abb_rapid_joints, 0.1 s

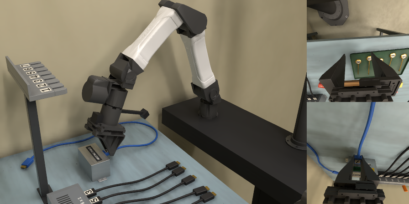R joints -2 20 110 27 89 -2, 451 -308 31, 39 1 -92, -1 100 1, 19. L joints 1 7 119 53 92 0, 307 300 60, 2 3 -100, 3 100 3, 75. Camera 876 480 630, -53 -72 -44, -81 59 1
T_ROB_R: MoveAbsJ [-1.5,20.4,110.3,26.5,88.7,-1.6], vmax, fine, tool0;
T_ROB_R: g_MoveTo 19.1;
T_ROB_L: MoveAbsJ [1.3,7.4,118.9,52.8,91.9,-0.3], vmax, fine, tool0;
T_ROB_L: g_MoveTo 75.0;

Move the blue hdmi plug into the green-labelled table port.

T_ROB_R: MoveAbsJ [-1.6,20.5,110.3,26.2,88.7,-1.7], vmax, fine, tool0;
T_ROB_R: g_MoveTo 9.1;
